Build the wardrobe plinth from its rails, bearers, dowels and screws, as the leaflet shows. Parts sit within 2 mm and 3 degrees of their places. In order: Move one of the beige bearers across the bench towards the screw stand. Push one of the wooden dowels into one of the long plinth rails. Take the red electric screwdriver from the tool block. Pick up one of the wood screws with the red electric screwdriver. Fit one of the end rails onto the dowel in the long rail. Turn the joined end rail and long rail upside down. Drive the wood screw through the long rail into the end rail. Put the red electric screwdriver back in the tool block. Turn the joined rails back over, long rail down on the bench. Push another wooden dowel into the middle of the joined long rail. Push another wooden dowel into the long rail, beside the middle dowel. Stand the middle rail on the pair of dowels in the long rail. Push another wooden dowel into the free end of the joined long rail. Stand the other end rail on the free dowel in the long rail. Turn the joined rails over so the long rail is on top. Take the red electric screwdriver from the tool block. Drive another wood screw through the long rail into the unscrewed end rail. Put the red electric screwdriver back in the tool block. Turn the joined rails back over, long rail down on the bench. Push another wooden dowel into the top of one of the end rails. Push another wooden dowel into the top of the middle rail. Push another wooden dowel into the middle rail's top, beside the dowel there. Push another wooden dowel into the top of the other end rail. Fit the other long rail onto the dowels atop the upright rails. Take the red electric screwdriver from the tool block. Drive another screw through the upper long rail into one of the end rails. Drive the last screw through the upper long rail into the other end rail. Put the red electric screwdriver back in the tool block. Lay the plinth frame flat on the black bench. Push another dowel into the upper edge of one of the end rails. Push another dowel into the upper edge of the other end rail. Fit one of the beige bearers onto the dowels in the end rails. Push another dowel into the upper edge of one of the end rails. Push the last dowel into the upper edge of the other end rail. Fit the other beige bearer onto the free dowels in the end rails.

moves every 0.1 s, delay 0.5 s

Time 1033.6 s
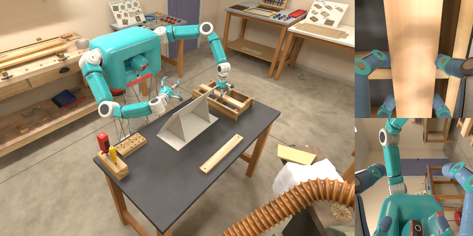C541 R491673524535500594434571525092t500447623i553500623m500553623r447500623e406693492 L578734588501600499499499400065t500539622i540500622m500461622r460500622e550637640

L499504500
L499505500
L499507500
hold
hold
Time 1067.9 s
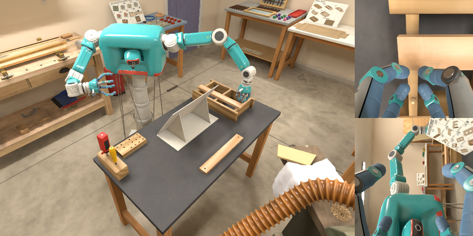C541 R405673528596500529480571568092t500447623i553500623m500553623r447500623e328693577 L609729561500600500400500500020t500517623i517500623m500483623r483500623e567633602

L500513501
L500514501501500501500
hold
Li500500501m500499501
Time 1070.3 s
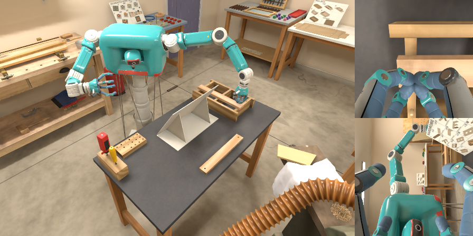C541 R405673528596500529480571568092t500447623i553500623m500553623r447500623e328693577 L605726558500600500400500499004t500509620i508500619m500492619r492500619e567632602

L500500500500500500500
hold
hold
L491490497
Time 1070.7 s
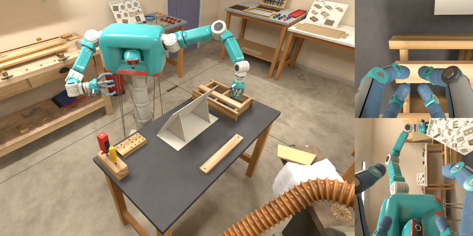C541 R405673528596500529480571568092t500447623i553500623m500553623r447500623e328693577 L596714555500600500400500499020t500517623i516500623m500484623r484500623e566626610

L480481492
L469471488
L462464485
L458460482
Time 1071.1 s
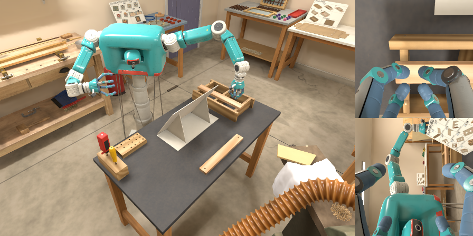C541 R405673528596500529480571568092t500447623i553500623m500553623r447500623e328693577 L596714554500600500400500499020t500517623i517500623m500484623r483500623e566626610

L456459481
L453460480
L451463480
L449469479
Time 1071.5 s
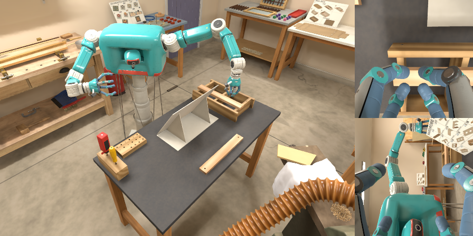C541 R405673528596500529480571568092t500447623i553500623m500553623r447500623e328693577 L586705550500600500400500500020t500517623i517500623m500484623r483500623e566624613

L446475477500499500500
L444481476
L442486476
L441492476
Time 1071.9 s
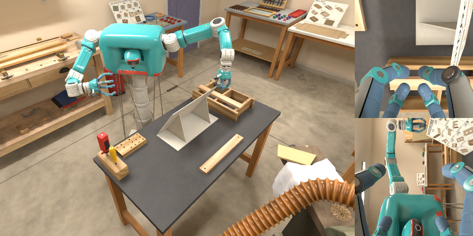C541 R405673528596500529480571568092t500447623i553500623m500553623r447500623e328693577 L566688542500600500400500500020t500517623i517500623m500484623r483500623e565622613

L441497475e486504454
L442503475e482505453
L442506476
L443513477
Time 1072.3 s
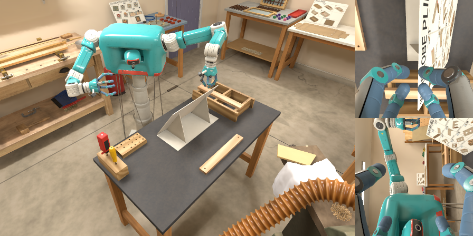C541 R405673528596500528480571568092t500447623i553500623m500553623r447500623e328693577 L539678531500600500400500499020t500517623i517500623m500484623r483500623e564625598

L444517477
L445522477
L446526478499500500500
L449531480
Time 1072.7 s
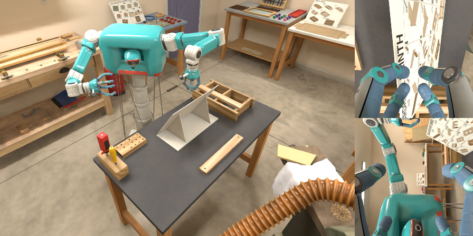C541 R405673528596500528480571568092t500447623i553500623m500553623r447500623e328693577 L513679520500600501400500499020t500517623i517500623m500484623r483500623e556628577

L452535481
L455539482e461520472
L457542483
L458543483
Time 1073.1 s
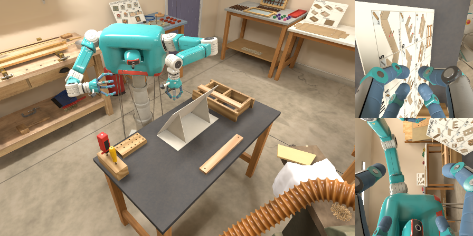C541 R405673528596500528480571568092t500447623i553500623m500553623r447500623e328693577 L492687511500600501400500499020t500517623i517500623m500484623r483500623e546632563

L460544484
L462543485
L465539486
L472530490
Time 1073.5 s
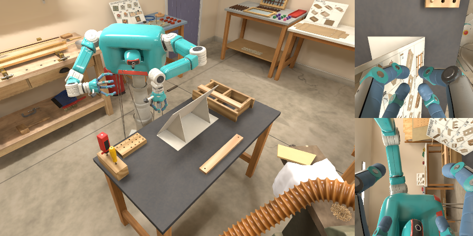C541 R405673528596500528480571568092t500447623i553500623m500553623r447500623e328693577 L469706501500600501400500499020t500517623i517500623m500484623r483500623e524643546

L480521493
L490510497
hold
hold
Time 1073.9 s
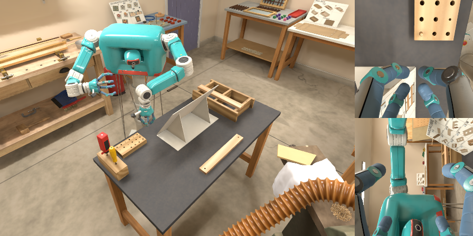C541 R405673528596500528480571568092t500447623i553500623m500553623r447500623e328693577 L452725494500600501400500499020t500517623i517500623m500484623r483500623e505655540

hold
L500509500
L499520500
L500528500
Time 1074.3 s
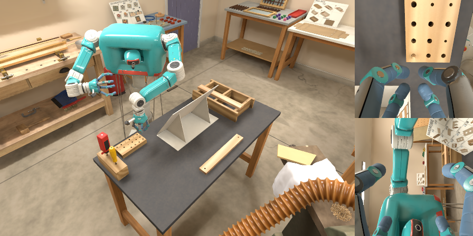C541 R405673528596500528480571568092t500447623i553500623m500553623r447500623e328693577 L446731492500600500400500499020t500517623i517500623m500484623r483500623e498659539

L500531500500501500500
L500529501
L499521501
L500510501
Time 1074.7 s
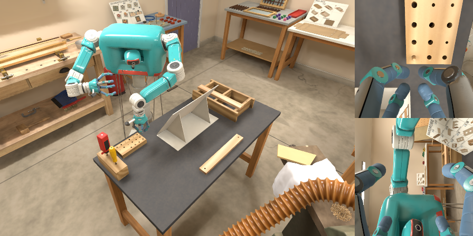C541 R405673528596500528480571568092t500447623i553500623m500553623r447500623e328693577 L446734492500600500400500499020t500517623i517500623m500484623r483500623e497660540

L500502501
L500499501
hold
R500497503500500501500 Lt500496500i496500500m500505500r504500500
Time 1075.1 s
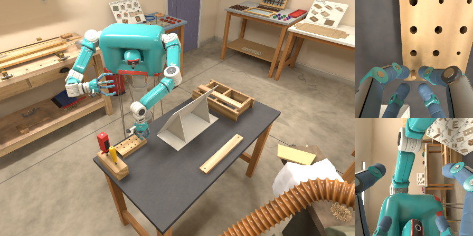C541 R405673528596500528480571568092t500447623i553500623m500553623r447500623e328693577 L446748492500600500400500500020t500517623i517500623m500484623r483500623e492669541

R502490511498500506500 L500499501t500495500i495500500m500506500r505500500
R504481521496500512500 Lt500495500i495500500m500506500r505500500
R505470532494500519500 L500499501t500495500i494500500m500506500r505500500
R506465539492499525500 L500500501t500495500i494500500m500506500r505500500
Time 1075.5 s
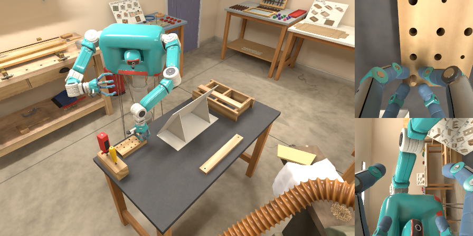C541 R405673528596500529480571568092t500447623i553500623m500553623r447500623e328693577 L446749492500600500400500500020t500517623i517500623m500484623r483500623e492670541

R506469536491499528500 L500500501t500495500i494500500m500507499r506500500
R506476527491500529500 L500498501t500500499i494500500m500502499r501500500
R504483518491500529500 L500488501t500496498i494500497m500507496r506500497
R503489510491500529500 L500475501t500490494i487500491m500515491r514500491
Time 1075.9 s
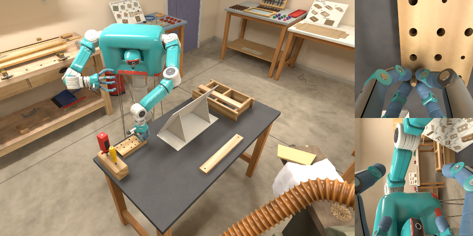C541 R406668534595513528471570565092t500447623i553500623m500553623r447500623e325691577 L446749492500600500400500500009t500512623i512500623m500489624r488500623e492670541

R502496503491499530500 L501461504t500487493i483500488m500520488r519500488
R501502496491499530500 L501452508t500488493
R500510487491500529500 L503449515
R499517479491500529500 L503448522t500487493i483500489m500519488r519500488
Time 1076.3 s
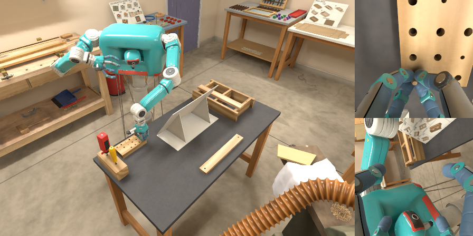C541 R408657548577559523440557556092t500447623i553500623m500553623r447500623e316664569 L446748492500600500400500500005t500510624i508500625m500491624r490500624e492669541

R497524470491500528500 L503447526t500486492i482500488m500520487r520500487
R496527465491500526500 L504448526
R496524469493500521500e528482496 L503451524
R497518478495500515500 L502455522
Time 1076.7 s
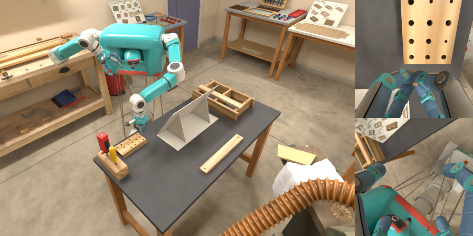C541 R408659545543589513419532550092t500447623i553500623m500553623r447500623e325643563 L446729495500600500400500500002t500508623i507500623m500493624r491500623e501658540

R498508489497500508500 L502465518
L502475513
R500499500 L501486507500500500500
hold
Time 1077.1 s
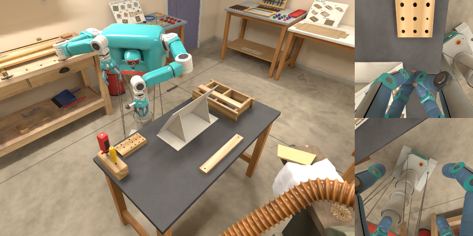C541 R406669532510599504412507548092t500447623i553500623m500553623r447500623e336637560 L448710505500600500400500500002t500508623i507500623m500493624r491500623e509648540

R500499501
hold
B500500501
B500500508
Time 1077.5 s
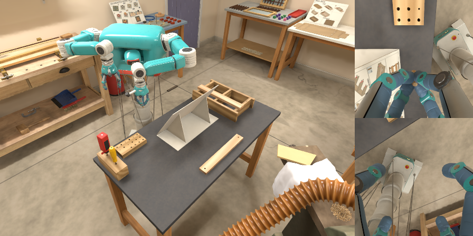C541 R405673528500600501412500548092t500447623i553500623m500553623r447500623e342633560 L449697512500600500400500500002t500508623i507500623m500493624r491500623e514639542

B500500522
L501499501 B500500538
R502498502 B499502551
L502499501m499520487r521500486 B499503560
Lm499520487 B500505567
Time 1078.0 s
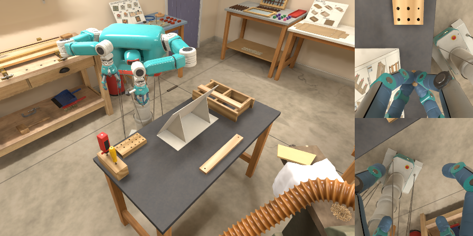C541 R405673528500600501412500548092t500447623i553500623m500553623r447500623e342633559 L449696512500600500400500500002t500508623i507500623m500493624r491500623e514639543

R501499500 Lm499520486 B500507569
Lm499520486 B499510566
Lm499520487 B499513560
Lm499520487 B500515552
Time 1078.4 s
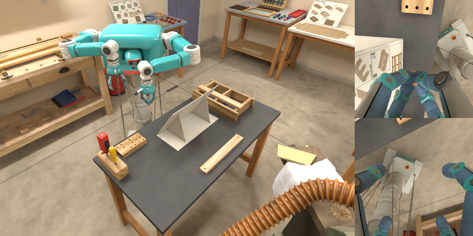C541 R417673527500600500407500537092t500447623i553500623m500553623r447500623e353633549 L462697516500600500401500488002t500508623i507500623m500493624r491500623e525639557

Lm499520487 B500517540
Lm498520487 B499519524
R498499500 Lm498520487 B498521510
L498497502m498520487 B499521507
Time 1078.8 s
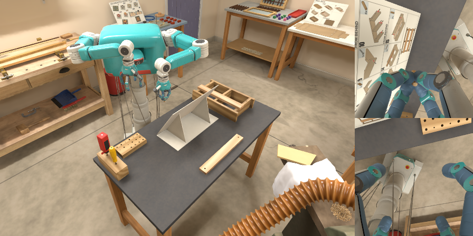C541 R435673527500600501402500519092t500447623i553500623m500553623r447500623e366633539 L482697525500600500405500470002t500508623i507500623m500493623r491500623e535639574

Lm498520487 B499521512
Li482501488m498520487 B500522516
Li482501488m498520487r521501486 B501523525
Li482501488m498520487r521501486 B502524526
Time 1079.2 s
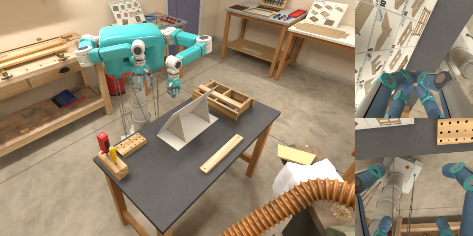C541 R448673528500600501400500506092t500447623i553500623m500553623r447500623e377633531 L495697532500600500409500458002t500508623i507500623m500493623r491500623e541639587

Li482501488m498520487r521501486 B503525529
R500499501 L500499500i482501488m498520487r521501486 B504527536
Li482501488m498520487r521501486 B504528538
Li482501488m498520487r521501486 B505531538
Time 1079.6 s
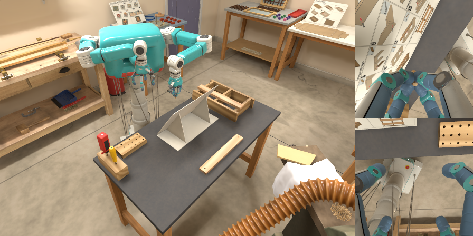C541 R453673529500600500400500500092t500447623i553500623m500553623r447500623e384633527 L500696536500600500412500453002t500508623i507500623m500493623r491500623e543639594

Li482501488m498520487r521501486 B506533541
L500499500t499486491i482501488m498520487r521501486 B506535547
Lt499486491i482501488m498520487r521501486 B507538551
Lt499486491i482501488m498520487r521501486 B507540553
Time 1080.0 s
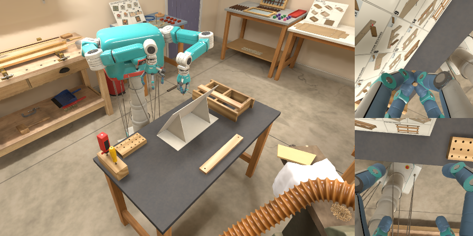C541 R468673532500600500401500486092t500447623i553500623m500553623r447500623e401633519 L513696545500600500420500440002t500508623i507500623m500493623r491500623e548639610

R501499500 L500499500t499487492i482501488m498520487r521501486 B507543556
Lt499487492i482501488m498520487r521501486 B508546558
Lt499487492i482501488m498520487r521501486 B509549559
L500499501t499487492m498520488r521501486 B509552560
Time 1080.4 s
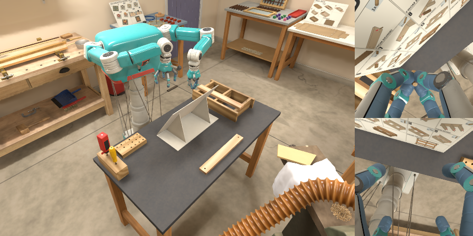C541 R485673536500600500405500469092t500447623i553500623m500553623r447500623e418633513 L527697557500600500431500428002t500508623i507500623m500493623r491500623e550639625

Lt499487492i482501489m497520488r521501486 B510555560
Lt499487492i482501488m497520487r521501486 B512558557
Lt499487492i482501489m497520487r521501486 B514561555
R500499500 Lt499487492i482501488m497520487r521501486 B516563555
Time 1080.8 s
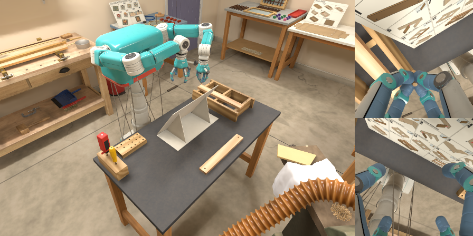C541 R509673549500600500416500446092t500447623i553500623m500553623r447500623e454633510 L544697580500600500452500412002t500508623i507500623m500493623r491500623e548639655

Lt499487492i482501488m497520487r521501486 B517565553
Lt499487492i482501488m497520487r521501486 B517567549
Lt499487492i482501489m497520487r521501486 B516570543
Lt499487492i482501489m497520487r521501486 B515572538
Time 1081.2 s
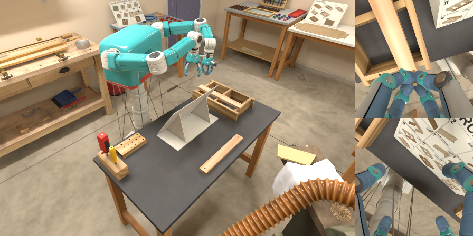C541 R524673564500600500429500429092t500447623i553500623m500553623r447500623e476633513 L552696602500600500472500404002t500508623i507500623m500493624r491500623e541639673

Lt499487492i482501489m497520487r521501486 B513574533
Lt499487492i482501488m497520487r521501486 B512576526
Lt499487492i482501488m497520487r521501486 B511578519
Lt499487492i482501489m497520487r521501486 B509579513
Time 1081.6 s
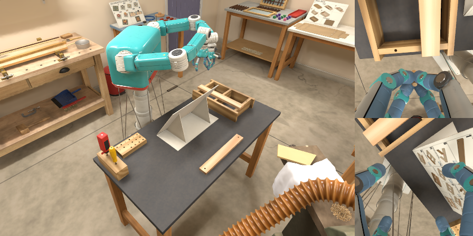C541 R541673585499600500449500414092t500447623i553500623m500553623r447500623e509633525 L558697628500600500496500400002t500508623i507500623m500493624r491500623e529639696

Lt499487492i483501489m497520487r521501486 B507581506
L499498500t499487492i483501489m497520487r521501486 B506582498
L499498499t499487492i483501489m497520487r521501486 B504583491
R498498499 Lt499487492i483501489m497520487r521501486
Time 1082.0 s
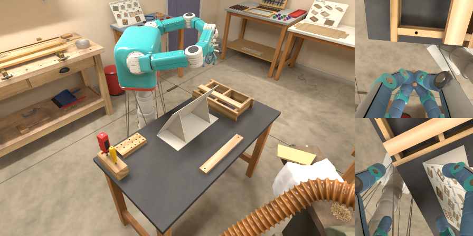C541 R549673599499600500463500407092t500447623i553500623m500553623r447500623e527633534 L560697645500600500512500401002t500508623i507500623m500493624r491500623e521639707

Lt499487492i483501489m497520487r521501486
Lt499487492i483501489m497520487r521501486
Lt499487492i483501489m497520487
Lt499487492i483501489m497520487
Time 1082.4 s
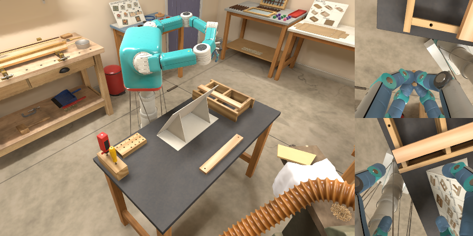C541 R553673607499600500470500405092t500447623i553500623m500553623r447500623e534633539 L560697653500600500519500402002t500508623i507500623m500493624r491500623e518639711

L499499503t499487492i483501489m497520487
Lt499487492i483501489m497520487
L500499496t499487492i483501489m497520487
Lt499487492i483501489m497520487
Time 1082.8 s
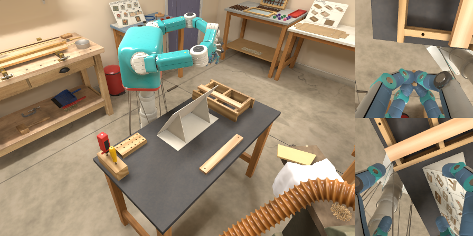C541 R552673599499600500464500407092t500447623i553500623m500553623r447500623e529633534 L563696645500600500512500401002t500508623i507500623m500493624r491500623e523639707

L497497498t499487492i483501489m497520487
R498498502 L499500501500500500500t499487492i483501489m497520487r522501485 B501500503
L500511498499502500500t499487492i483501489m497520487r522501485
L503524489500503500500t499487492i483501489m497520487r521501486
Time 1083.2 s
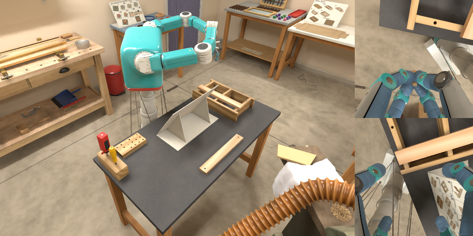C541 R554673608499600500471500404092t500447623i553500623m500553623r447500623e534633540 L561697654500600500520500402002t500508623i507500623m500493624r491500623e517639712

R500500501500500500500 L499536487500505500500t499487492i483501489m497520487r521501486
R496497504 L497544487500506499500t499487492i483501489m497520487r521501486
R498498499 L499547484501506499500t499487492i483501489m497520487r521501486
R501499496500501500500 L502544485501505500500t499487492i483501489m497520487r521501486
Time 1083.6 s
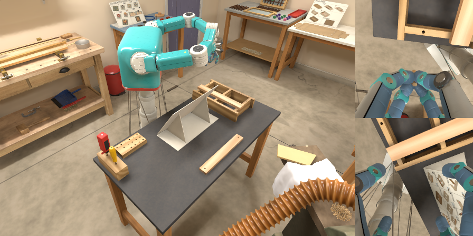C541 R552672599500600500462500408092t500447623i553500623m500553623r447500623e528633533 L563697643500600499510499400002t500508623i507500623m500493624r491500623e526640705

L501536491500503500500t499487492i483501489m496520487r521501486
L499525498t499487492i483501489m496520487r521501486
L498512500t499487492i483501489m496520487r521501486
Lt499487492i483501489m496520487r521501486
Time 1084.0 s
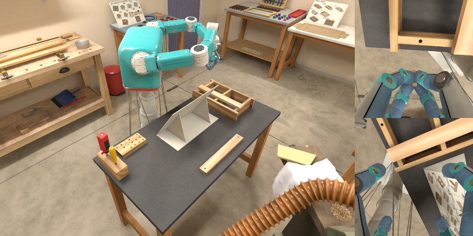C541 R552673601500600500464500407092t500447623i553500623m500553623r447500623e529633534 L563714640500600500504500400002t500508623i507500623m500493624r491500623e528650700

Lt499487492i483501489m496520487r521501486
R499499500 Lt499487492i483501489m496520487r521501486
L499498500t499487492i483501489m496520487r521501486
Lt499487492i483501489m496520487r521501486
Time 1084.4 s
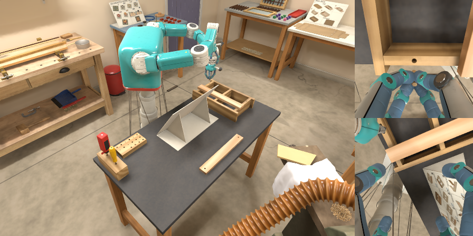C541 R553673600500600500463500407092t500447623i553500623m500553623r447500623e529633534 L564729637500600500501500400002t500508623i507500623m500493624r491500623e528657696

Lt499487492i483501489m496520487r521501486
L500498500t499487492i483501489m496520487r521501486
Lt499487492i483501489m496520487r521501486
Lt499487492i483501489m496520487r521501486
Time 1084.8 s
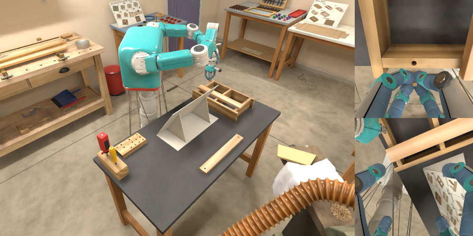C541 R553673600500600500463500407092t500447623i553500623m500553623r447500623e529633534 L564729637500600500501500400002t500508623i507500623m500493624r491500623e528657696

Lt499487492i483501489m496520487r521501485
Lt499487492i483501489m496520487r521501485
L499501499t499487492i483501489m496520487r521501486
L500507497t499487492i483501489m496520487r521501486
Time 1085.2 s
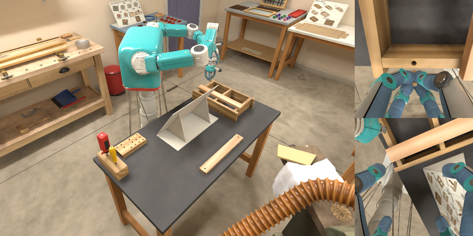C541 R553673600500600500463500407092t500447623i553500623m500553623r447500623e529633534 L564729636500600500501500400002t500508623i507500623m500493624r491500623e528657696

L501510497t499487492i483501489m496520487r521501486
L500508499t499487492i483501489m496520487r521501486
L500505500t499487492i483501489m496520487r521501486
L499504501t499487492i483501489m496520487r521501486
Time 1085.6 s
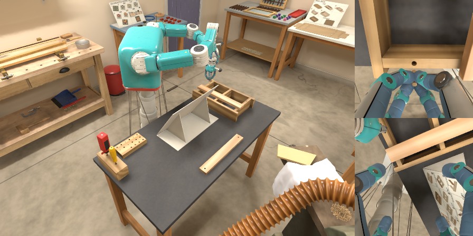C541 R553673600500600500463500407092t500447623i553500623m500553623r447500623e529633534 L564729636500600500501500400002t500508623i507500623m500493624r491500623e528657696

L499505500t499487492i483501489m496520487r521501486
L499505500t499487492i483501489m496520487r521501486
L498504499t499487492i483501489m496521486r521501486
Lt499488492i483501489m496521486r521501486
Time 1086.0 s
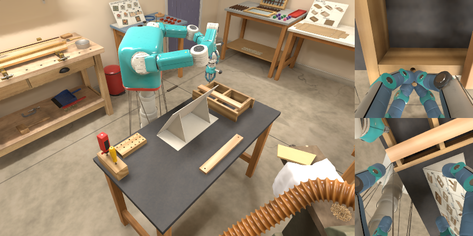C541 R553673600500600500463500407092t500447623i553500623m500553623r447500623e529633534 L564733635500600500501500400002t500508623i507500623m500493624r491500623e528660694

L498503499t499488492i483501489m496521486r521501486
Lt499488493i484501489m496521486r521501486
Lt499488493i484501489m496521486r521501486
L498500499t499494497i491500495m498511494r511500494
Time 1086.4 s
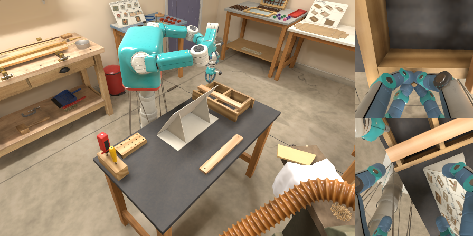C541 R553673600500600500463500407092t500447623i553500623m500553623r447500623e529633534 L565735636500600500501500400002t500507623i507500623m500492624r491500623e528661694

L498496499t500500499i500500501m500501500r500500501
L499491499t500501500i501500500m500499500r498500500
L499487499t500502500i502500500m500498500r497500500
L499485499t500503500i503500499m500497499r497500499
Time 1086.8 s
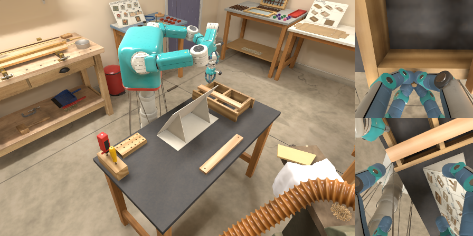C541 R553673600500600500463500407092t500447623i553500623m500553623r447500623e529633534 L565735636501600500501500400002t500508622i507500623m500492624r491500623e528661694

L499488500i504500500m500496500
L499492500t500502500i504500500m500496499
L499496500t500502500
Lr499500500
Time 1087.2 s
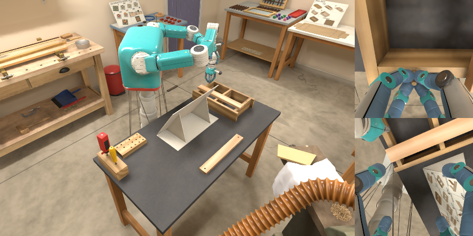C541 R553673600499600500463500407092t500447623i553500623m500553623r447500623e529633534 L565733636500600500501500400006t500509623i509500624m500490625r490500624e528659695

L499498500
hold
L499499500t500496501i495500500m500505500r505500500
L499500501
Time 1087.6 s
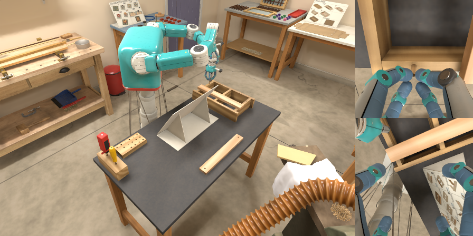C541 R553673600500600500463500407092t500447623i553500623m500553623r447500623e529633534 L564729635500600500501500400011t500512623i512500623m500487624r487500623e529658695

Lt500495500i494500500m500505500r505500500
L499500502t500494500i494500500m500505500r505500500
L499500502t500494500i494500500m500505500r505500500
L499500501t500494499m500506499r506500499
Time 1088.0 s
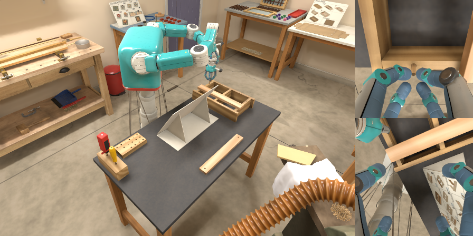C541 R553673600500600500463500407092t500447623i553500623m500553623r447500623e529633534 L564729635500600500501500400014t500513623i513500623m500486623r486500623e529657695

L499500501t500495497i493500496m500506497r506500497
L498501501t500493497i490500495m500509496r509500496
L498502501t500493497
L499505501t500493497m500508496r508500496
